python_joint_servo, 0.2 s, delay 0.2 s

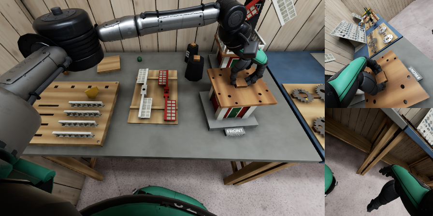R joints -54 5 40 109 78 -41 -63, 115 -449 669, 1 1 -100, 100 0 1, 96, tips 15 -12 123, 21 106 124, 4 106 125, -13 107 122, -28 104 102. L joints 91 17 -85 82 88 -56 -5, 513 -110 985, 0 0 -100, -35 93 0, 30, tips 15 -24 124, 24 -69 125, 6 -69 125, -10 -42 56, -22 -41 51. Torso joints 271. Base. Head 17 49. Camera 115 23 1315, 55 20 -81, 29 -96 -3
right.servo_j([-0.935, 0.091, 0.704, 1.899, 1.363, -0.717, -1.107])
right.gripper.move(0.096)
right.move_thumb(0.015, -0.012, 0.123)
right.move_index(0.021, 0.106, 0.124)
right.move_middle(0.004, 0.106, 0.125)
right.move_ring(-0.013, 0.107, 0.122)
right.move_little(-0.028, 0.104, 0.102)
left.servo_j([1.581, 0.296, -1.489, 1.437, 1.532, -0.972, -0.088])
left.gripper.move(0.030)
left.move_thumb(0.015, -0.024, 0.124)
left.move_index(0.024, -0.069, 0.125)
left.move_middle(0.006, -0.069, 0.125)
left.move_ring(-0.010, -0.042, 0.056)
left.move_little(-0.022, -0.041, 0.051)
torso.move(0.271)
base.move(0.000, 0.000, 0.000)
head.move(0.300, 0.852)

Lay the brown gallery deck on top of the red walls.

right.servo_j([-0.935, 0.091, 0.705, 1.898, 1.364, -0.717, -1.108])
left.servo_j([1.575, 0.294, -1.488, 1.432, 1.536, -0.972, -0.091])
left.gripper.move(0.016)
left.move_thumb(0.018, -0.051, 0.115)
left.move_index(0.022, -0.055, 0.122)
left.move_middle(0.006, -0.056, 0.120)
left.move_little(-0.021, -0.041, 0.051)
head.move(0.298, 0.850)
